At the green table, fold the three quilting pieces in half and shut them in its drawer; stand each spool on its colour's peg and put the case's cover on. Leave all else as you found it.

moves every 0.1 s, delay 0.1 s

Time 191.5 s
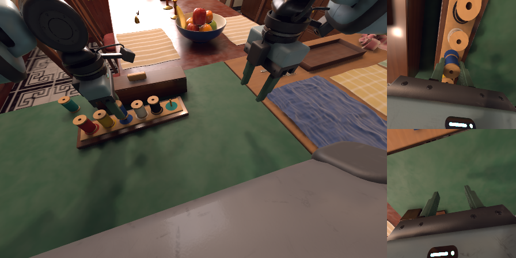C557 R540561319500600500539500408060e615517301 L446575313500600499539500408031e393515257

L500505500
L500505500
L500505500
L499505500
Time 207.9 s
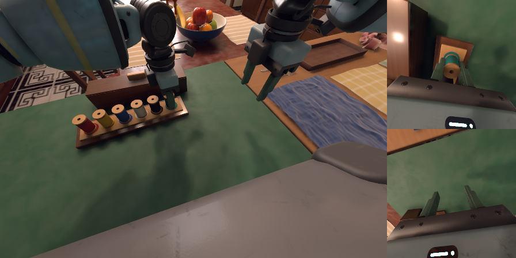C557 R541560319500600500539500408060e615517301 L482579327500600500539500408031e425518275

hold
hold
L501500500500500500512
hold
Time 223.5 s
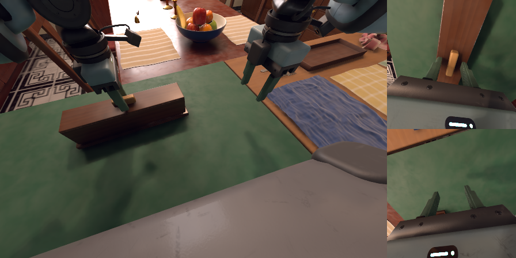C557 R541560319500600500539500408060e615517301 L452567315499600501538501407045e398513259

L500499500500500500503
L500495500
L500490500
L500485500
L500481500500500500505
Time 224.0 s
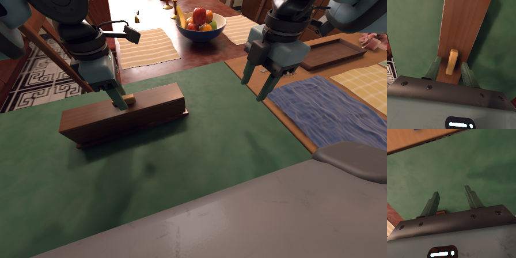C557 R541560319500600500539500408060e615517301 L452565315499600501538501407048e398512259

L499480498
L496481494500500500503
L490486488e490490487
L484492481e484493483
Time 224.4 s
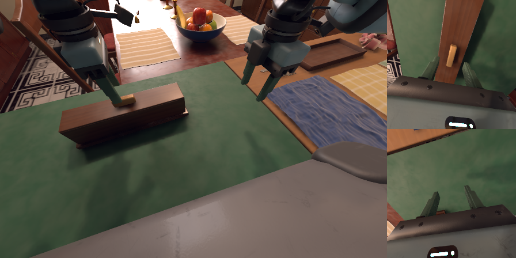C557 R540560319500600500539500408060e615517301 L451556314499600501538501407056e398509258

L480496475
L477499471499500500504
L476500470
L476500470
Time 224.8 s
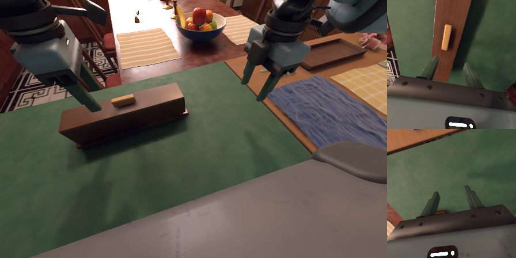C557 R541560319499600500539500408060e615517301 L443554304499600501538501407060e389507249

L476500469
L476501469500500499505e477505468
L476501470e479504466
L476500469
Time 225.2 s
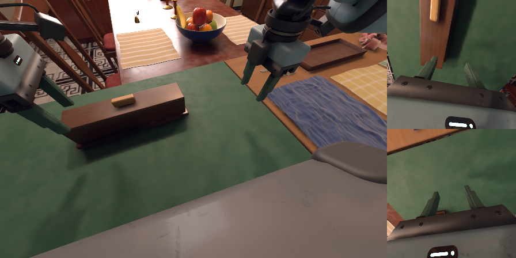C557 R541560319499600500539500408060e615517301 L433554290499600501538501408065e378510236

L476500469
L476500471499499500503
L477500473
L480500476
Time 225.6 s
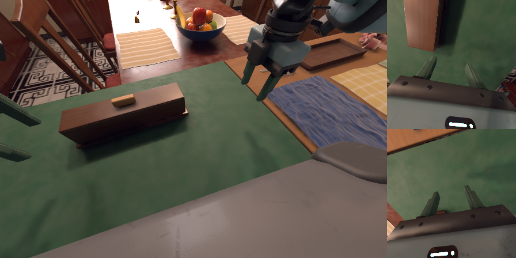C557 R541560319499600500539500408060e615517301 L422554277500600501539501408068e371514221

L484500480
L488501484
L492501489
L495500494
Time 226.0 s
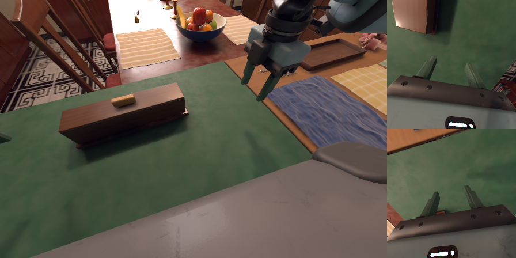C557 R541560319499600500539500408060e615517301 L416554269500600501539501408068e367518210

hold
hold
hold
hold
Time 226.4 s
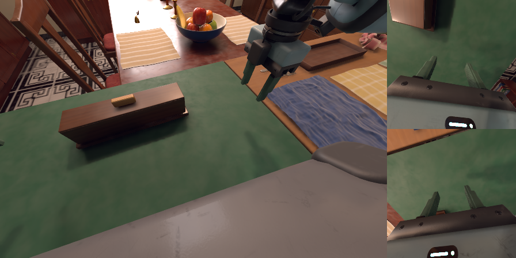C557 R541560319500600500539500408060e615517301 L414554266500600500539501408068e366519208

hold
hold
hold
hold
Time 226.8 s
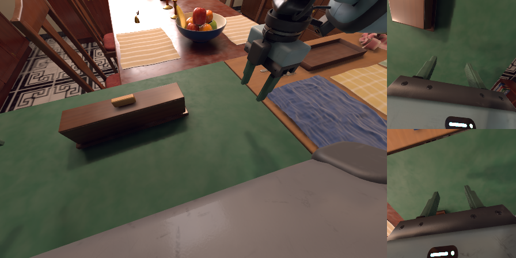C557 R541560319500600500539500408060e615517301 L414554266500600500539500408068e366518208

hold
hold
hold
hold
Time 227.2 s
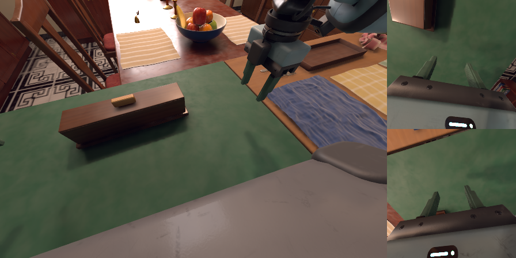C557 R541560319500600500539500408060e615517301 L414554266500600500539500408068e366518208

done
